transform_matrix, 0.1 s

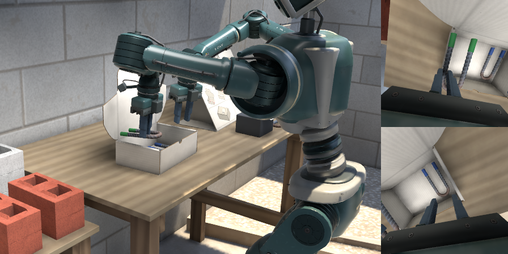R 459 -71 909, 13 -1 -99, -25 -97 -2, 36. L 464 133 907, 8 1 -100, 6 -100 0, 11. Base. Camera -424 1324 1398, 50 -82 -30, -85 -53 4
right matrix: 0.960 -0.250 0.126 0.459 -0.251 -0.968 -0.011 -0.071 0.125 -0.021 -0.992 0.909; gripper: 0.036
left matrix: 0.995 0.062 0.076 0.464 0.062 -0.998 0.005 0.133 0.077 -0.001 -0.997 0.907; gripper: 0.011
base: 0.000 0.000 0.000

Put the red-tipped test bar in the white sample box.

right matrix: 0.926 -0.358 0.119 0.439 -0.359 -0.933 -0.019 -0.118 0.118 -0.025 -0.993 0.912
left matrix: 0.993 0.053 0.101 0.466 0.053 -0.999 0.004 0.088 0.101 0.001 -0.995 0.906; gripper: 0.000
